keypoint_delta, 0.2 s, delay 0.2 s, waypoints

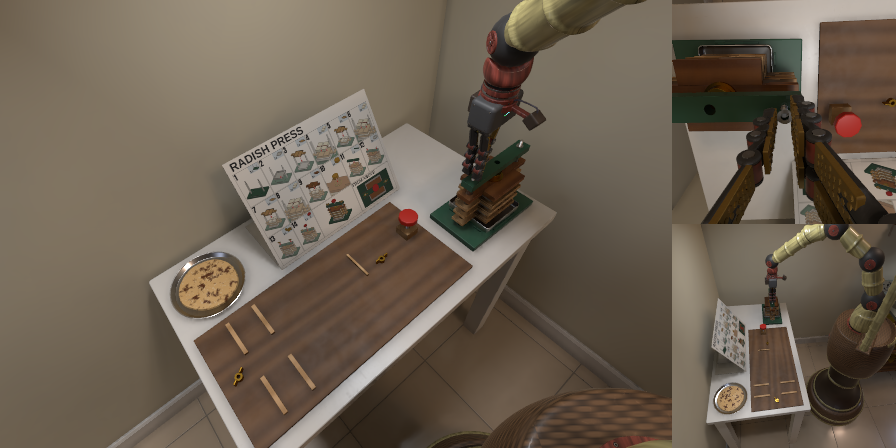R 263 579 604, -1 100 0, -78 0 -63, 14. Camera 801, -6 78 62, 100 8 0

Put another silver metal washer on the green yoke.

R500502501497500496503500502
